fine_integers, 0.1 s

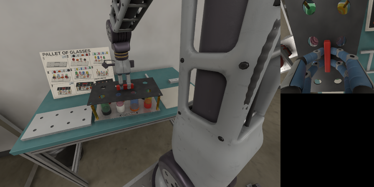R 726 -12 152, 0 0 -100, 95 -32 0, 9, tips 19 -12 146, 18 13 146, -18 13 146, -18 -12 146. Base. Camera 300 146 467, 66 -39 -64, -51 -86 0
72604,-1172,15244,25559,18265,-4,885,1862,-1173,14577,1842,1312,14626,-1842,1278,14606,-1842,-1217,14615,0,0,0

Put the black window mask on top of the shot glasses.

72554,-1258,15244,25479,18377,-4,0,1852,1976,12559,1842,-3078,11370,-1842,-2990,11457,-1842,3158,11377,1,1,0
